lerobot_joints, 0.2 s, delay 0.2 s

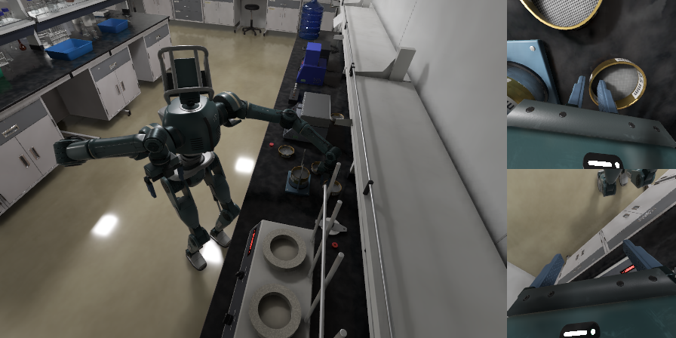R joints 6 114 27 127 -51 100 -135, 274 -314 343, 0 0 -100, 0 100 0, 110. L joints 82 40 -100 44 97 -75 -72, 588 421 32, 1 0 -100, 97 26 1, 24. Torso joints 428. Base. Camera 938 -614 1070, -47 56 -69, 74 67 4
{"right_j1.pos": 6.0, "right_j2.pos": 113.7, "right_j3.pos": 27.1, "right_j4.pos": 126.5, "right_j5.pos": -50.8, "right_j6.pos": 99.8, "right_j7.pos": -135.3, "right_grip.pos": 100, "left_j1.pos": 81.9, "left_j2.pos": 40.5, "left_j3.pos": -99.8, "left_j4.pos": 43.7, "left_j5.pos": 96.5, "left_j6.pos": -74.9, "left_j7.pos": -72.2, "left_grip.pos": 22, "t1.pos": 428.0, "forward.pos": 0.0, "left.pos": 0.0, "turn_left.pos": 0.0}

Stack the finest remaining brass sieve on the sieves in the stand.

{"right_j1.pos": 6.0, "right_j2.pos": 113.7, "right_j3.pos": 27.1, "right_j4.pos": 126.5, "right_j5.pos": -50.8, "right_j6.pos": 99.8, "right_j7.pos": -135.3, "right_grip.pos": 100, "left_j1.pos": 80.9, "left_j2.pos": 39.9, "left_j3.pos": -99.5, "left_j4.pos": 42.6, "left_j5.pos": 96.5, "left_j6.pos": -74.2, "left_j7.pos": -72.6, "left_grip.pos": 22, "t1.pos": 428.1, "forward.pos": -0.1, "left.pos": 0.0, "turn_left.pos": 0.0}
